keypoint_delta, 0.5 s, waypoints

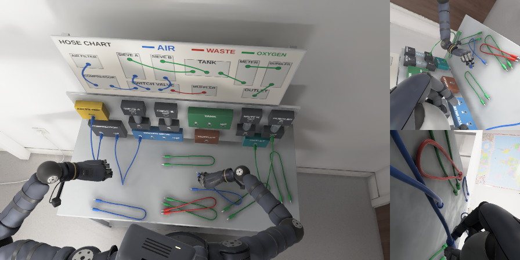R 24 1384 389, -60 58 55, -68 0 -74, 1, tips 15 35 124, 16 59 126, 6 44 67, -10 40 60, -21 39 54. L -358 1073 318, 5 91 42, -99 0 12, 19, tips 15 -23 124, 15 -71 125, 6 -43 74, -10 -40 66, -22 -39 60. Base. Camera 1442, 0 91 42, 100 1 0

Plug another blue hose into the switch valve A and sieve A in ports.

R485375494495478514500478522t502519493i502480492m500501496r500501497l500501498 L500500500505500500496500501t500500500i500500500m500500500r500500500l500500500
